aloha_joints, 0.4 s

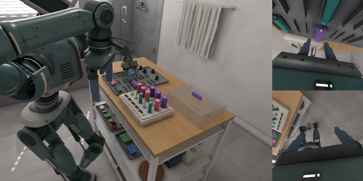R joints 147 52 -115 112 -51 98 -125, 349 -227 379, 0 0 -100, 0 -100 0, 110. L joints 88 107 -116 106 134 -43 97, 334 434 67, 44 -54 -71, 77 63 0, 46. Torso joints 408. Base. Camera 518 -667 662, -12 84 -53, 98 18 5
[1.531, 1.866, -2.032, 1.847, 2.342, -0.752, 1.687, 0.41, 2.566, 0.905, -2.005, 1.957, -0.895, 1.718, -2.173, 1.00, 0.408, 0.000, 0.000, 0.000]

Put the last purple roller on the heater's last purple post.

[1.533, 1.843, -2.074, 1.825, 2.372, -0.719, 1.650, 0.37, 2.565, 0.905, -2.005, 1.957, -0.895, 1.718, -2.173, 1.00, 0.408, 0.000, 0.000, 0.000]
